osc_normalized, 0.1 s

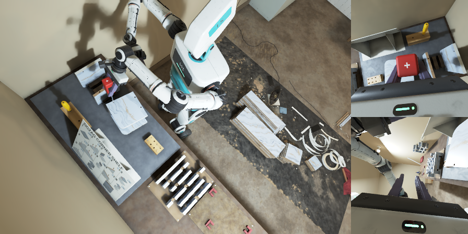R 339 -23 365, 2 100 0, -1 0 -100, 40. L 553 -40 345, 43 7 -90, 17 -99 0, 42. Base. Camera 603 461 1317, -30 -22 -93, -88 44 18

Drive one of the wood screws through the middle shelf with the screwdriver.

[0.000, 0.000, 0.000, 0.000, 0.000, 0.000, 0.38, 0.004, 0.002, -0.023, 0.000, 0.000, 0.000, 0.50, 0.000, 0.000, 0.000]
